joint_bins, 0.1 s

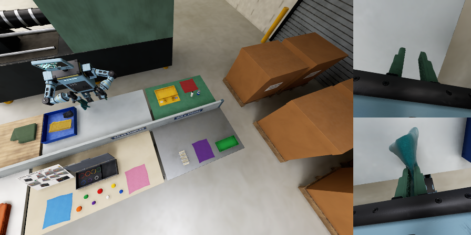R joints 83 23 -82 120 -104 98 92, 326 -44 186, 0 2 -100, 4 -100 -2, 8. L joints 96 70 -99 125 -99 80 -42, 350 322 162, 0 0 -100, -99 15 0, 28. Torso joints 503. Base. Camera 1795 912 1829, -40 20 -90, 36 93 6

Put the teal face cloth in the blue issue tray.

126 144 134 135 131 123 119 13 128 128 128 128 128 128 128 64 128 128 128 128
